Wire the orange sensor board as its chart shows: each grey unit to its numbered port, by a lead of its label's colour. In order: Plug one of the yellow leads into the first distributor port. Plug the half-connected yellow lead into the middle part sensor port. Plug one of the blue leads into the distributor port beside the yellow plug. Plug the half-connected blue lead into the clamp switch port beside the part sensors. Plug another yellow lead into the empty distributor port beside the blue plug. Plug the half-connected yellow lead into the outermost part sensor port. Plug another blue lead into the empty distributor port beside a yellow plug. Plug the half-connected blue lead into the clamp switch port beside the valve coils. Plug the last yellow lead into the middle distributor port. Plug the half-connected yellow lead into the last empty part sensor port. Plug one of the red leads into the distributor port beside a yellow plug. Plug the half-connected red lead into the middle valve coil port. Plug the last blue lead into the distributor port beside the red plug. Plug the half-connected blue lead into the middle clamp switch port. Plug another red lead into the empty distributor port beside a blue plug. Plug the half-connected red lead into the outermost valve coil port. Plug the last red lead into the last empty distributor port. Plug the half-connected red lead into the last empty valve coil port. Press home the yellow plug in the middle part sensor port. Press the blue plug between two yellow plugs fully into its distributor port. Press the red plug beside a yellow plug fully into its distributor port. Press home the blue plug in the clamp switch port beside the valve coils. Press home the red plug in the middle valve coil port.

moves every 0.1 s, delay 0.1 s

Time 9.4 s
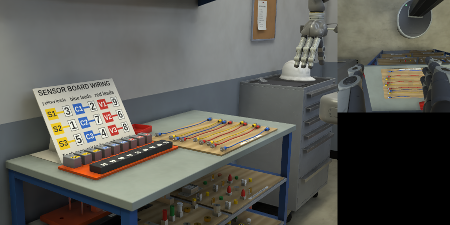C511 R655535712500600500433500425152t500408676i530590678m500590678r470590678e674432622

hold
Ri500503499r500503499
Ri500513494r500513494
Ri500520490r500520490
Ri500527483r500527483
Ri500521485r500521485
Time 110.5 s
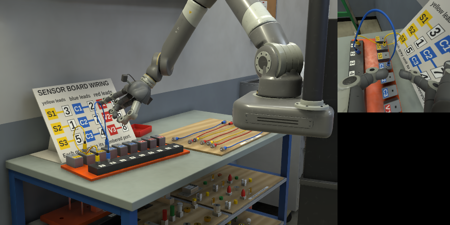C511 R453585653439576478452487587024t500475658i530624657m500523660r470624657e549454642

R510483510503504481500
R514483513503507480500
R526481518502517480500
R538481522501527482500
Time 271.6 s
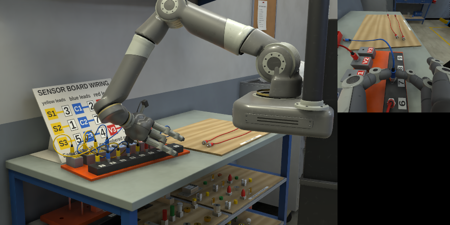C511 R493606651560555558569500428007t500482658i530595677m500513660r470594677e505486623

R499504499
R497503498t500505497m500491496r500501500
R496502496t500506497m500490495
R495502495t500507496m500488494
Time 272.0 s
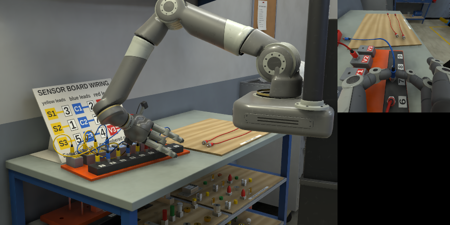C511 R492607650560555558569500428007t500482657i530595677m500513660r470595676e505487623

R494502495t500508496m500487493
R494503495t500509495m500486492
R495504495m500485492
hold
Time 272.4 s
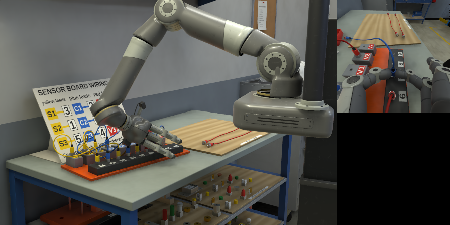C511 R490607649560555558569500428007t500482657i530595677m500512660r470595676e504488622

hold
hold
hold
R499503500
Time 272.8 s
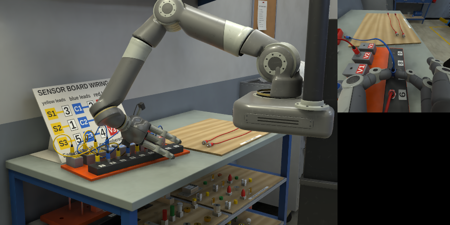C511 R490608648560555558570500428007t500482657i530595677m500512660r470595676e503489621

hold
R500505500
R500506500
R500508501
R500510501
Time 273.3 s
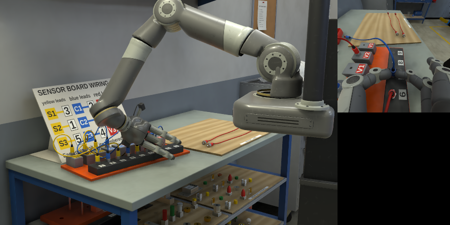C511 R490608648560555558569500428007t500483657i530595677m500512660r470595676e503489621

R501511501
R501511502
hold
R501511501
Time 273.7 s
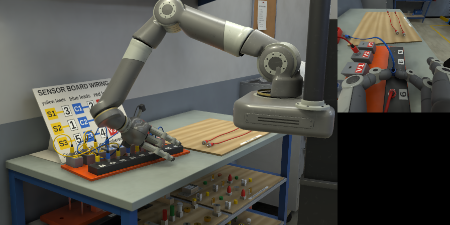C511 R490609648560556558569501428007t500483657i530595677m500513660r470595676e503490622

hold
hold
R500508501
R500504501e498506501
R500502501
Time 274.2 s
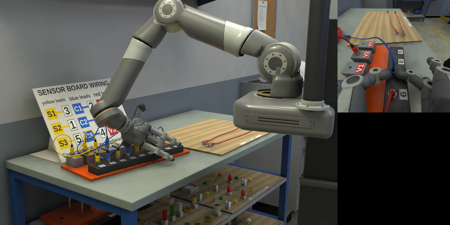C511 R490609648560556558569501428007t500483657i530595677m500513660r470595676e503490622

R500500501
R500499501
hold
Rt500507496m500487492r500499500
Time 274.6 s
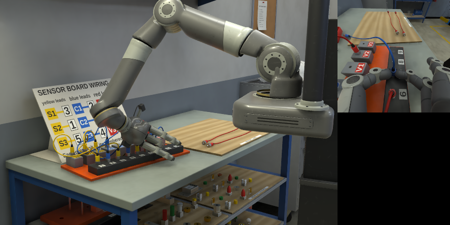C511 R490609648560556558570500428007t500483657i530595677m500513661r470595676e503490622

Rt500506497m500488493
Rt500505497m500490494
Rt500502499m500496498r500501500
Rt500499500m500501500
Rt500498500m500502500
Rt500496500m500503500
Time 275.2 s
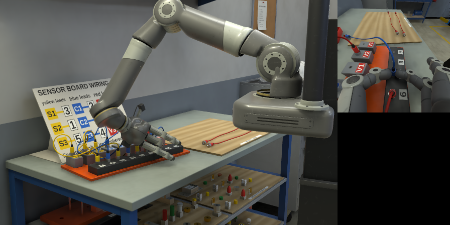C511 R490609648560555558570500428008t500483657i530595677m500513661r470595676e503490622

Rt500495500m500504500
Rt500490500i500515492m500513499r500514492
Rt500493500i500520488m500510499r500517491
Ri500520487r500516490
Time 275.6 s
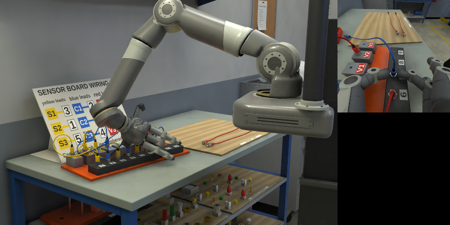C511 R490609649560555558570500428019t500477657i530598675m500520661r470598675e503490622

Ri500516489m500501500r500514490
Rt500499501i500511492r500511491
Ri500507495r500510492
R501500499r500506495
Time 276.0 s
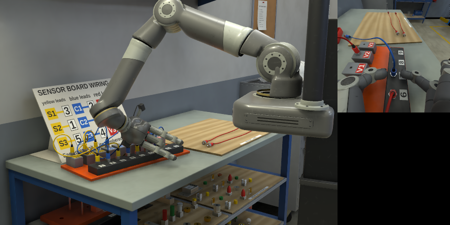C511 R490609649560555558570500428030t500472657i530622660m500526660r470618662e503490622

R500492499i500501499
R499482498i500502498
R500474495500500500500r500501499
R502468491499500501500
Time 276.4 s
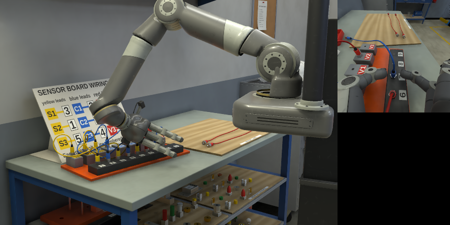C511 R490605648560555558570500428030t500472658i530623659m500525660r470624658e504487621

R510465485497500503500
R517464481494500506500e530458505
R514464484489500512500
R506463489484501518500
